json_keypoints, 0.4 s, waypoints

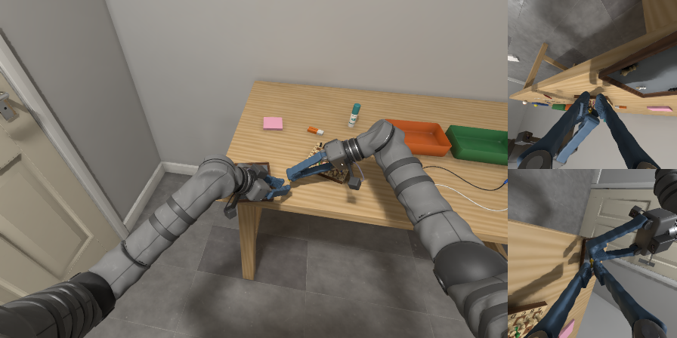R 630 20 79, -13 82 -56, -46 45 76, 4. L 598 44 54, 55 -55 -63, 70 71 0, 12. Camera 99 17 629, 68 15 -71, 21 -98 0
{"right": {"points": [644.9, -78.5, 145.9, 635.3, 14.1, 69.3, 624.1, 25.1, 87.8]}, "left": {"points": [531.3, 110.0, 129.1, 609.1, 55.8, 53.8, 586.6, 33.1, 53.7]}}

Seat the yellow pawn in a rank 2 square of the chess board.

{"right": {"points": [645.0, -78.7, 146.1, 635.4, 14.0, 69.4, 624.3, 24.8, 87.7]}, "left": {"points": [529.3, 112.4, 127.5, 604.2, 61.0, 47.6, 581.8, 38.2, 47.5]}}
